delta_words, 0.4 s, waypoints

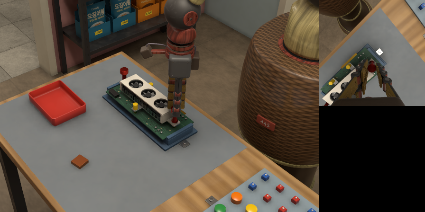R 66 779 931, 0 100 0, -1 0 -100, 23. Camera 885, 2 64 77, 100 -3 0

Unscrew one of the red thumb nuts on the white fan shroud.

R right 0 ccw 9 open 10
